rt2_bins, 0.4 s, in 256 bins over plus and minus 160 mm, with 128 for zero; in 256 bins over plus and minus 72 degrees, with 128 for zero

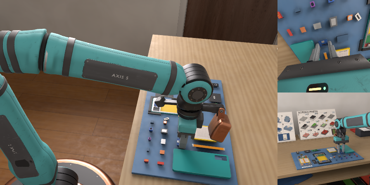R 488 74 30, 0 0 -100, 3 100 0, 27. Camera 400 -477 666, -8 77 -64, 99 11 2

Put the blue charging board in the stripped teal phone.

0 128 128 134 128 128 128 197
